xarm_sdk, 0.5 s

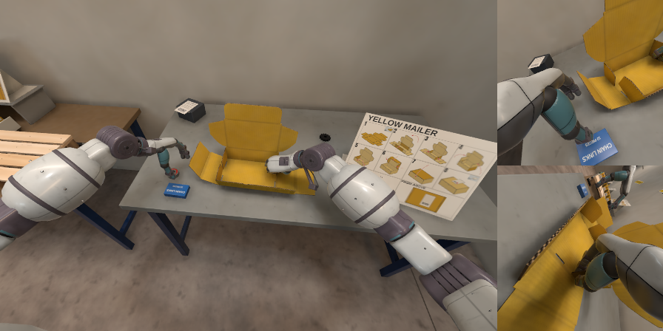R 716 -84 825, 50 -1 -86, 7 100 3, 0, tips 19 46 153, 29 64 152, 6 64 154. L 663 319 894, -5 -26 -97, -98 18 0, 91, tips 21 -2 153, 29 -113 155, 5 -114 154. Base. Head 3 49. Camera 154 6 1497, 65 4 -76, 6 -100 0
right.set_servo_cartesian([716.3, -83.9, 824.5, 178.0, 30.2, 175.3])
right.set_gripper_position(0)
right.move_thumb(19.4, 45.8, 153.4)
right.move_index(29.3, 63.7, 152.0)
right.move_middle(5.9, 64.5, 153.8)
left.set_servo_cartesian([662.6, 318.7, 894.2, -180.0, -15.2, -100.3])
left.set_gripper_position(648)
left.move_thumb(21.2, -2.3, 152.9)
left.move_index(29.5, -113.2, 154.5)
left.move_middle(5.4, -113.5, 154.4)
base.move(0.0, 0.0, 0.0)
head.move(3.5, 49.2)

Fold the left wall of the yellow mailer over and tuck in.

right.set_servo_cartesian([717.7, -87.5, 800.5, 179.2, 29.3, 175.9])
right.move_thumb(22.7, 60.9, 148.8)
right.move_index(29.8, 61.3, 151.6)
right.move_middle(6.2, 60.8, 152.1)
left.set_servo_cartesian([659.8, 317.7, 866.4, -180.2, -15.0, -100.2])
left.set_gripper_position(645)
left.move_thumb(21.3, -2.4, 152.9)
left.move_index(29.5, -112.7, 154.5)
left.move_middle(5.4, -113.7, 154.4)
base.move(-0.1, 0.1, 0.0)
